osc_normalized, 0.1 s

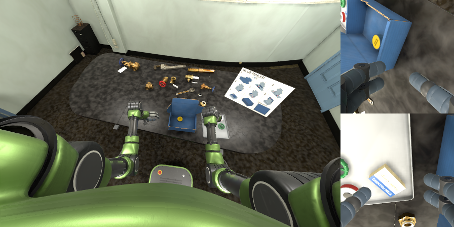R 545 -256 869, 26 1 -97, -2 100 1, 66, tips 0 -42 145, 12 41 147, -12 41 147. L 512 180 877, 25 -68 -69, -24 65 -72, 30, tips 0 24 146, 12 -23 147, -12 -24 147. Base. Camera 99 9 1696, 50 6 -87, 13 -99 0

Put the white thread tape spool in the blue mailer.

[0.068, -0.123, -0.015, 0.001, -0.004, 0.167, -0.05, 0.000, 0.000, 0.000, 0.000, 0.000, 0.000, 0.000, 0.000, 0.000, 0.000, 0.000, 0.000, 0.000, 0.000, 0.000, 0.52, 0.000, 0.000, 0.000, 0.000, 0.000, 0.000, 0.000, 0.000, 0.000, 0.000, 0.000, 0.000]
